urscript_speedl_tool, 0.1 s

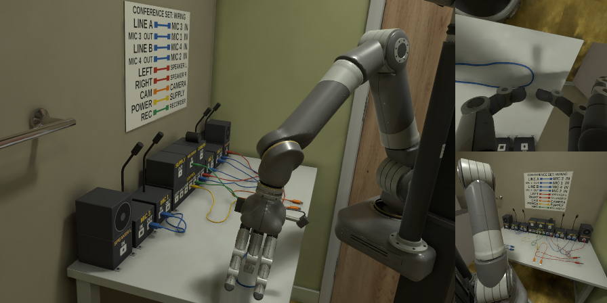R 88 516 764, -16 99 -6, -17 -9 -98, 16, tips 0 -21 157, 30 122 159, 0 18 160, -30 124 157. Camera 574, 2 30 95, 100 -7 0

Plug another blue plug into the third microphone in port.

speedl(in_tool([-0.005, -0.001, -0.026, 0.00, 0.00, 0.00]), a=5)
rq_move(229)
set_thumb([0.000, 0.000, 0.000])
set_index([0.000, 0.000, 0.000])
set_middle([0.000, 0.000, 0.000])
set_ring([0.000, 0.000, 0.000])
